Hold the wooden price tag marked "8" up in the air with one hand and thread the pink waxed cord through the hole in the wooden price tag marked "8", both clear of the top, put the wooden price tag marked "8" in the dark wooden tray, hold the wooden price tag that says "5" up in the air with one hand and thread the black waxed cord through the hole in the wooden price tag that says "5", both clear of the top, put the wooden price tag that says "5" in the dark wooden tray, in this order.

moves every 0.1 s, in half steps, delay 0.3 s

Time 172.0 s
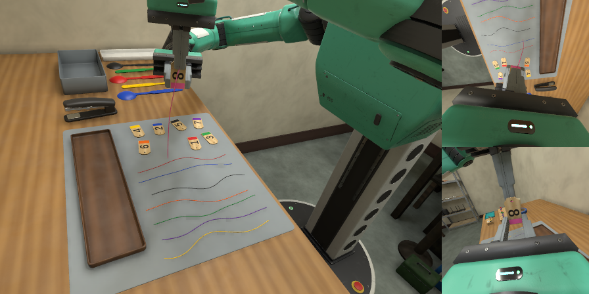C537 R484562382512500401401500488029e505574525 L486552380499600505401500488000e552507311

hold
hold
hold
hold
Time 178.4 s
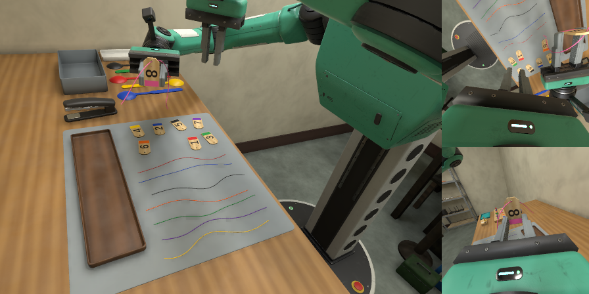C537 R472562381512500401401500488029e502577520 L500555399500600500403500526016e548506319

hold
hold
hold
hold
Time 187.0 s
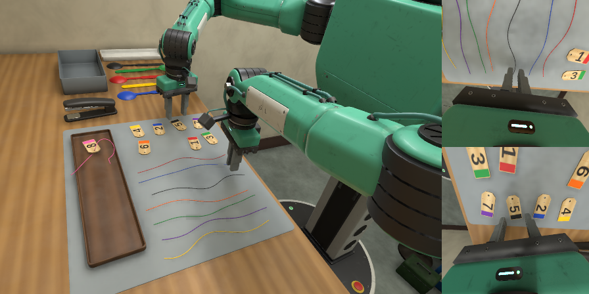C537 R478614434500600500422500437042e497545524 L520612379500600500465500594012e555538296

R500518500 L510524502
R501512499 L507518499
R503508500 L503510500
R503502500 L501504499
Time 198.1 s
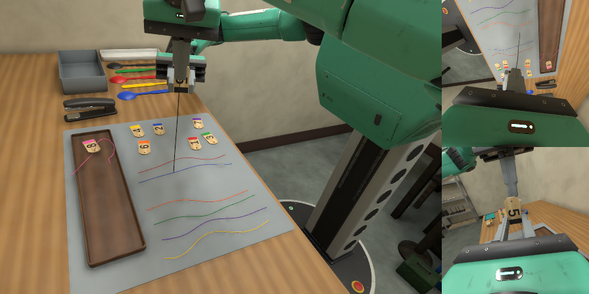C537 R487562377512500401401500488029e501569523 L488552368498599515400499494000e558510299

hold
hold
hold
hold
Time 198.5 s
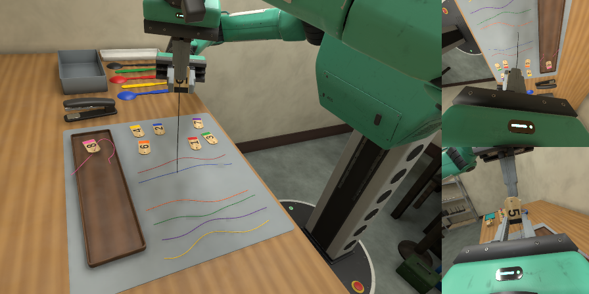C537 R487562377512500401401500488029e501569523 L488552368498599515400499494000e558510299

hold
hold
hold
hold
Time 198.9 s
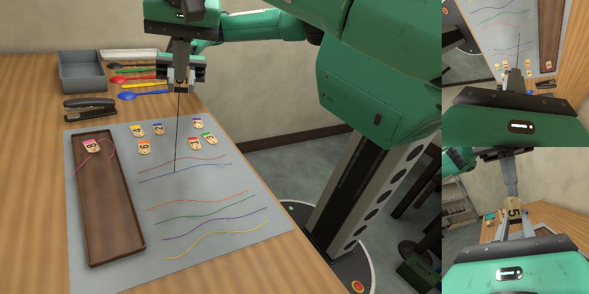C537 R487562377512500401401500488029e501569523 L488552368498599515400499494000e558510299

hold
hold
L504498502
L504498504
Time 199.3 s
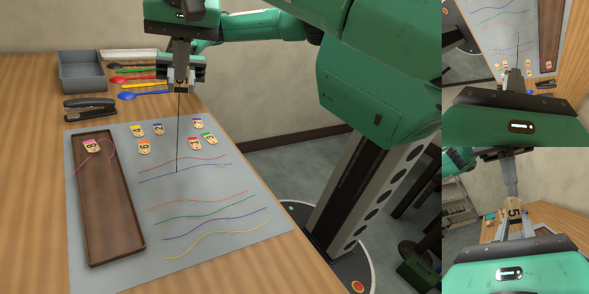C537 R487562377512500401401500488029e501569523 L488552368498599515400499494000e558510299

L504498507
L504500510
L502498511497498500500
L502498514494496500500
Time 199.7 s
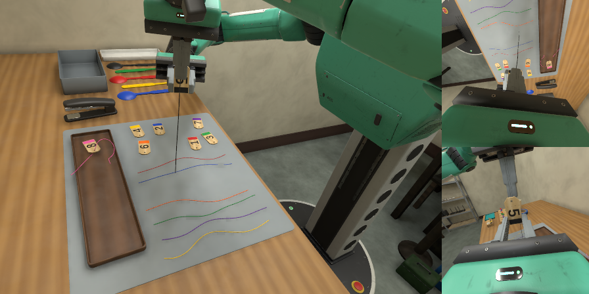C537 R487562377512500401401500488029e501569523 L488552369498599515400499494000e557510300

L503496516492494500500
L505498514489494499500
L504498510490494498500
L502496509493496498500
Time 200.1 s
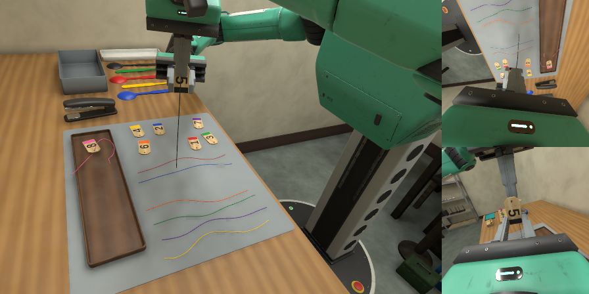C537 R487562377512500401401500488029e501569523 L488552373499599511400500491000e556509303

L503496503494498500500
L503498500
L504498499500500500500
hold
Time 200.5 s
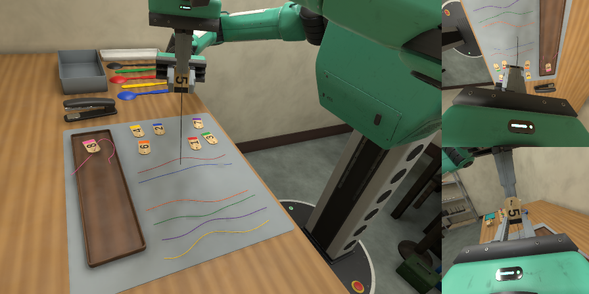C537 R487562377512500401401500488029e501569523 L488552375499600505401500488000e554507307

hold
hold
hold
hold
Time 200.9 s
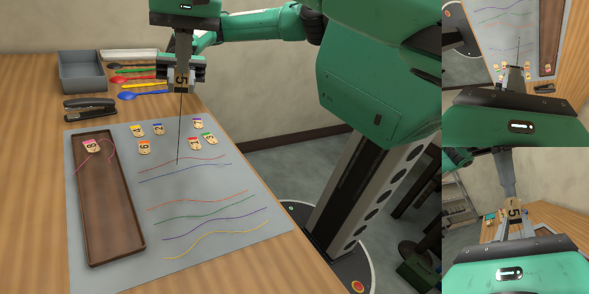C537 R487562377512500401401500488029e501569523 L488552375499600505401500488000e554506307

hold
hold
hold
hold
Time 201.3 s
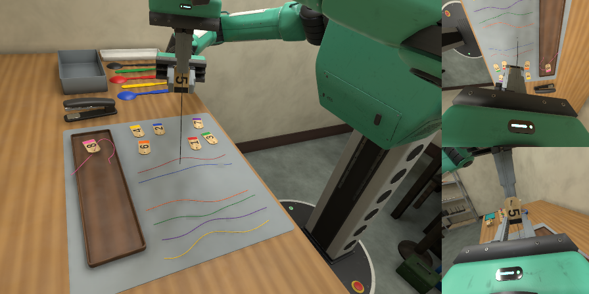C537 R487562377512500401401500488029e501569523 L488552375499600505401500488000e554506307

hold
hold
hold
hold
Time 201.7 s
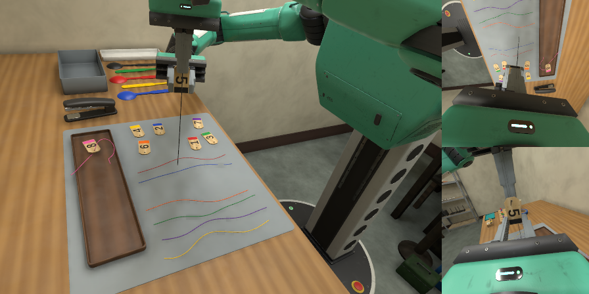C537 R487562377512500401401500488029e501569523 L488552375499600505401500488000e554506307

hold
hold
hold
hold
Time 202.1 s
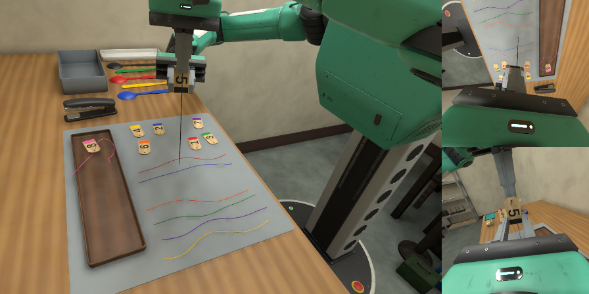C537 R487562377512500401401500488029e501569523 L488552375499600505401500488000e554506307

hold
hold
L503498500500500500540
L503498500500500500540
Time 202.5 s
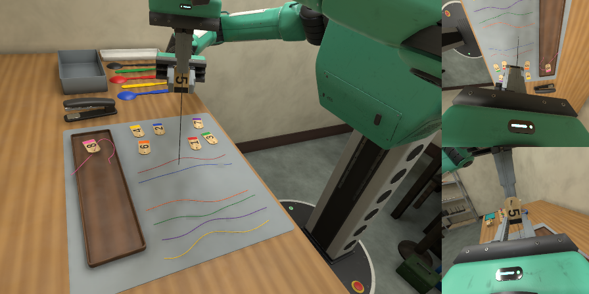C537 R487562377512500401401500488029e501569523 L488552375499600505401500488000e554506307

L501500499500500500537
hold
L503498500
L502498509
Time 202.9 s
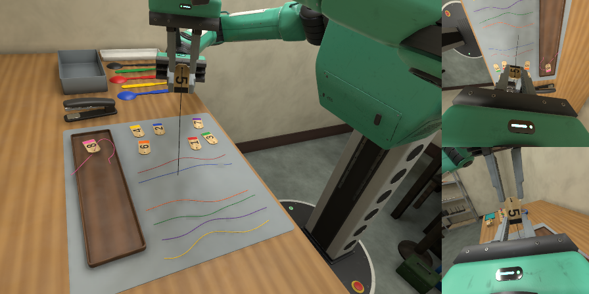C537 R487562377512500401401500488029e501569523 L488552375500600505401500488037e554506307

L502500517
L500500524499500501500e490494522
L499500525497502500500
L500498521
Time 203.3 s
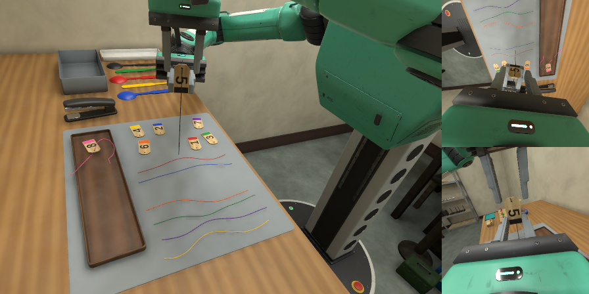C537 R487562377512500401401500488029e501569523 L487552377500600505401500488042e553506309

L501498513
L503498503
hold
hold
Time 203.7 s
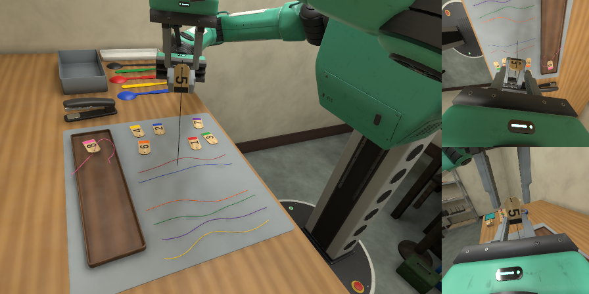C537 R487562377512500401401500488029e501569523 L486553381500600503401500489042e551505313

L503498500500500500460
L503498500500500500460
L503498500500500500460
hold
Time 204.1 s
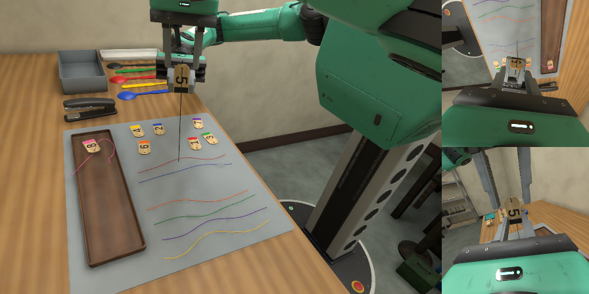C537 R487562377512500401401500488029e501569523 L487553381500600503401500489042e551505313

hold
hold
L504498499500500503481
hold
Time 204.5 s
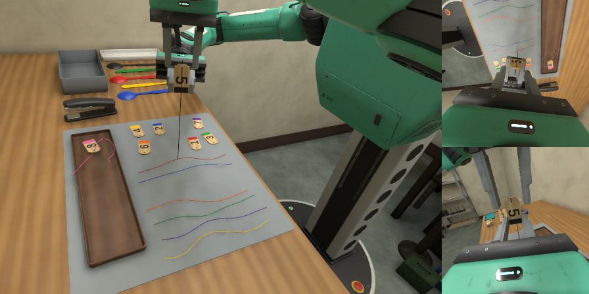C537 R487562377512500401401500488029e501570523 L487553381500600503401501489019e551505313

L503498497500500500500
hold
L503500500
R499498499 L508500503500504500500
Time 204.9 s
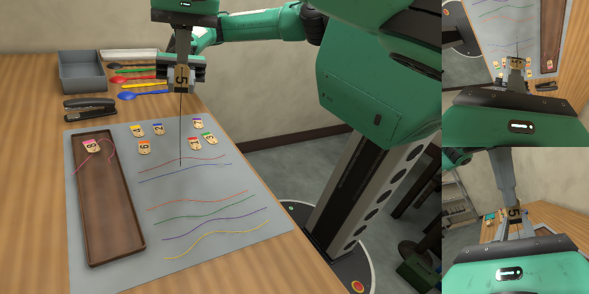C537 R487562377512500401401500488029e501569523 L487553381499600503401500489000e551505313

R493498498 L515500508500508500500
R487498498e499514490 L523500514499512501500
R483498496e499518487 L530502519499518501500
R480498496e496514487 L533502521499520501500
